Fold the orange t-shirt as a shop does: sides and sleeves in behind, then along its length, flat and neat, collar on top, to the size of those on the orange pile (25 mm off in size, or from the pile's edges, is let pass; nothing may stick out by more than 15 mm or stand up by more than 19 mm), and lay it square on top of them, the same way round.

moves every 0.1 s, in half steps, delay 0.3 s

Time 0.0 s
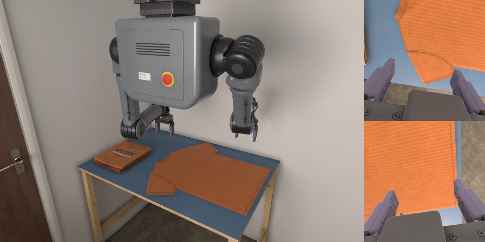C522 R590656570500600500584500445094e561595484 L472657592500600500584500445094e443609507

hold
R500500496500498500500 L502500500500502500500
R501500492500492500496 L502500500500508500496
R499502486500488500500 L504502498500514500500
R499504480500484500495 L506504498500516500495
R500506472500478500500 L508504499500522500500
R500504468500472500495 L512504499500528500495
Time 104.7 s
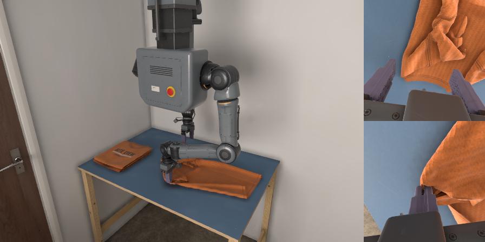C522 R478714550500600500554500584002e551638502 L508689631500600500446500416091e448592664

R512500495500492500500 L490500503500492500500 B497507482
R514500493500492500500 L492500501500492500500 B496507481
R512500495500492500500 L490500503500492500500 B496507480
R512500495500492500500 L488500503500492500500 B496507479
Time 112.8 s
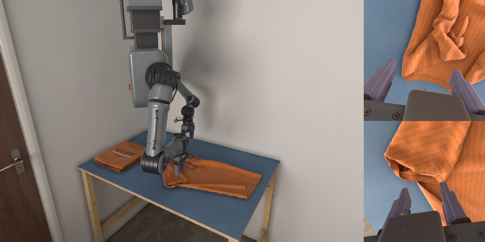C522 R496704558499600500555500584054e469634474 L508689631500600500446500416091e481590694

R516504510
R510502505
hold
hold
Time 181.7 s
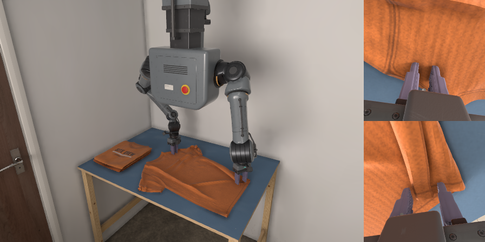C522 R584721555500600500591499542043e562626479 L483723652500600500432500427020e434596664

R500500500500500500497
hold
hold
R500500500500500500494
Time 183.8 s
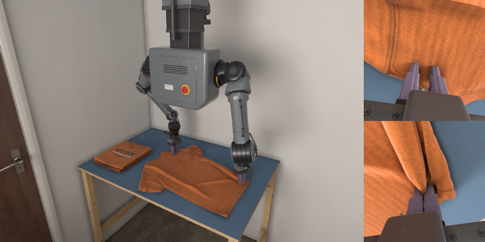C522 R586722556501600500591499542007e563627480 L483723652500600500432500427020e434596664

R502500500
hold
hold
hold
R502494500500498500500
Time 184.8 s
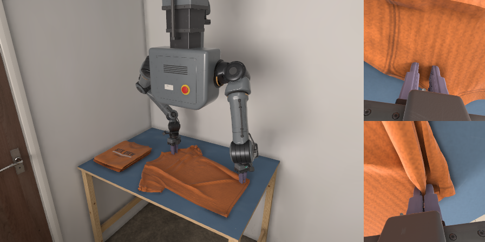C522 R587719557501600500590499544007e561627481 L483723652500600500432500427020e434596664

R513476513500494502500
R513478515498494500500
R513482513
R511486511500496500500
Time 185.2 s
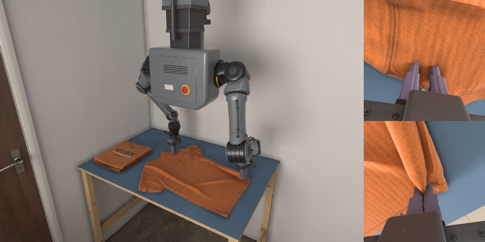C522 R589714559500600501587500549007e557629485 L483723652500600500432500427020e434596664

hold
R504498502
hold
hold
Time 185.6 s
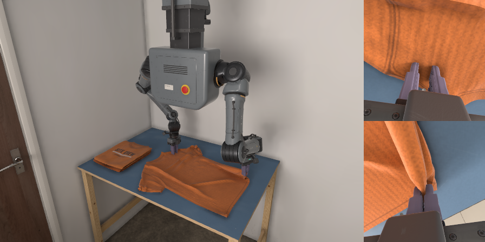C522 R591711562500600500586500551007e555631489 L483723652500600500432500427020e434596664

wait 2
R504496502500498500500
R508494506500496500500
R513492513500494500500
R517490515500492500500
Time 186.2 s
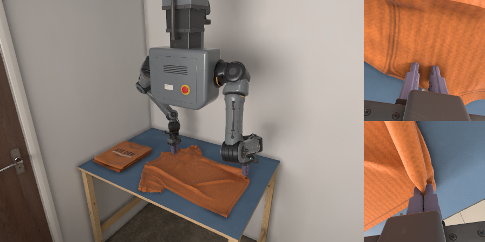C522 R592711562500600500586500551007e554632490 L483723652500600500432500427020e434596664

R523490519500490500500
R525492524500488500500
R529496526500486500500
R530500528500486500500
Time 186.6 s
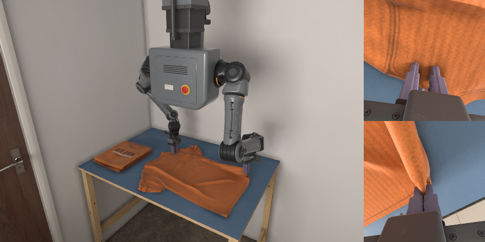C522 R595709564500600500583500556007e553634496 L483723652500600500432500427020e434596664

R530504528498486500500
R529506526498486500500
R529510524500486500500
R527514522500486500500
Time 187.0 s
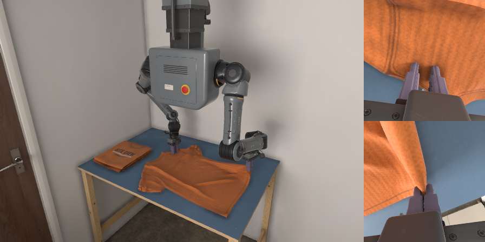C522 R601708571500600500577500564007e557637505 L483723652500600500432500427020e434596664

R525514520500486500500
R525514520502486500500
R523516517502486498500
R523516513500484498500e534498504
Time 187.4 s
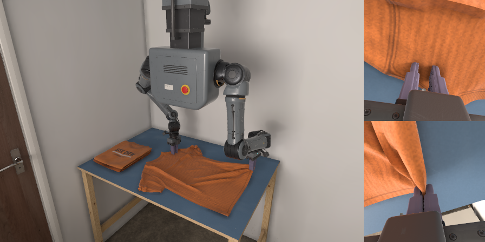C522 R607711576500600499569501572007e566638509 L483723652500600500432500427020e434596664

R521516511500484500500e529498510
R519516511500486500500
R520514507500490500500
R518514505
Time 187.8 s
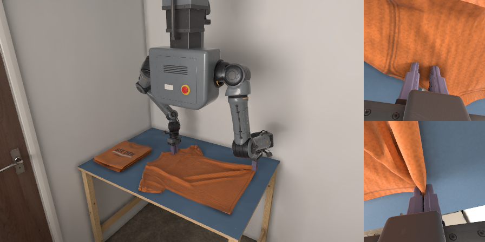C522 R612715579500600500560500580007e574637510 L483723652500600500432500427020e434597664

R518514503
R518512501
R518508499
R516506497
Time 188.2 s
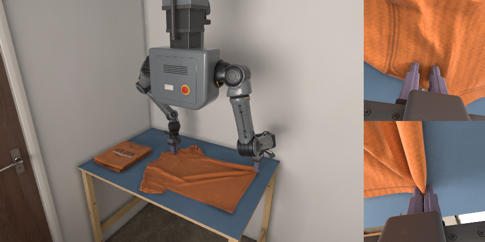C522 R616718581500600500555500583007e579637511 L483723652500600500432500427020e434597664

R512504497
R510502497
R508500496
R508500496
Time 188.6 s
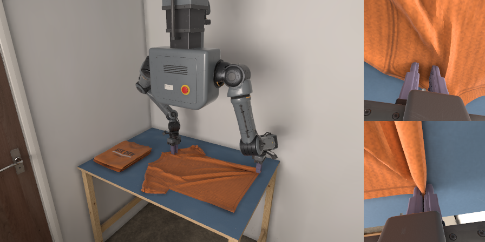C522 R619720581500600500555500583007e582636512 L483723652500600500432500427020e434597664

hold
hold
hold
hold
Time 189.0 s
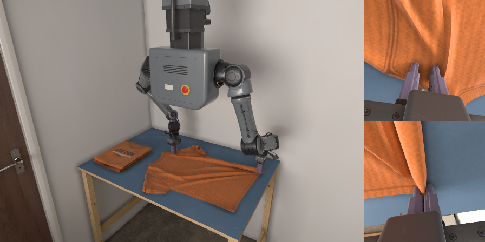C522 R621720580500600500555500583007e582636512 L483723652500600500432500427020e434597664

R500502500
R498504502500498500506
R498504502
R500504502500500500515
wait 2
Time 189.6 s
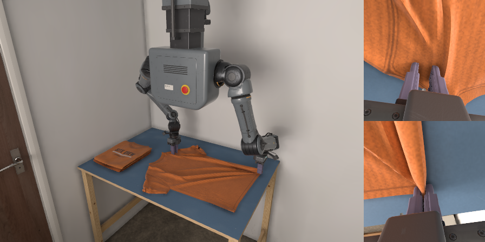C522 R620721581500600500555500584007e583636512 L483723652500600500432500427020e434597664

hold
R500500500500500498513
hold
R500500498500500500500
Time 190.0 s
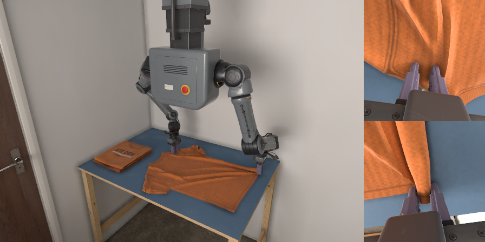C522 R620721581500600500555500584022e583636512 L483723652500600500432500427020e434597664

hold
hold
hold
R500498500
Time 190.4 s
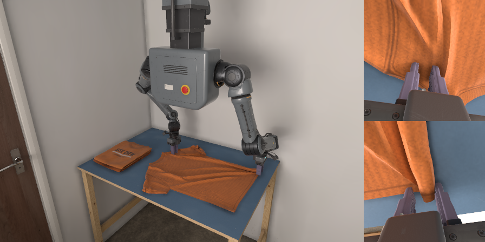C522 R620721581500600500555500584035e583636512 L483723652500600500432500427020e434597664

R500494500
R500488500
R500482500
R500476498
R498472494
R493468490
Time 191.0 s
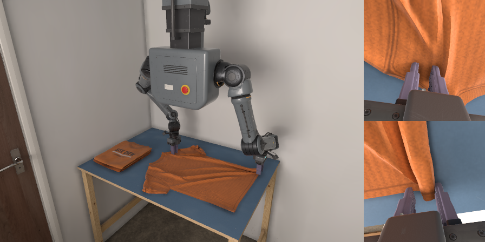C522 R620719581500600500555500584035e582636512 L483723652500600500432500427020e434597664

R489466481
R485468475
R482470471e439510510
R480472465e423510515
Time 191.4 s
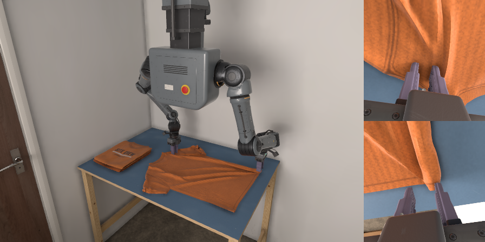C522 R619713579500600500555500584035e576637512 L483723652500600500432500427020e434597664

R474476458e415506515
R473478452498500500504e411500511
R469480448e414494503
R467482444500500500506e418488493
